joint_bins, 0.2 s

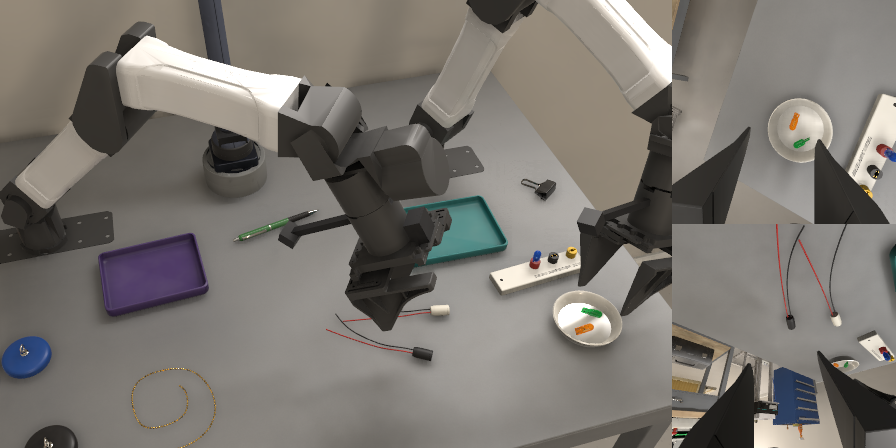R joints 53 44 49 56 91 -6, 387 128 107, 32 40 -86, -85 53 -7, 70. L joints -31 17 100 53 70 70, 424 403 77, 31 -22 -92, -94 -19 -27, 70. Camera 873 -77 776, -67 19 -72, 27 96 0

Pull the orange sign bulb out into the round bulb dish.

127 123 133 128 128 128 237 130 100 153 105 142 139 238
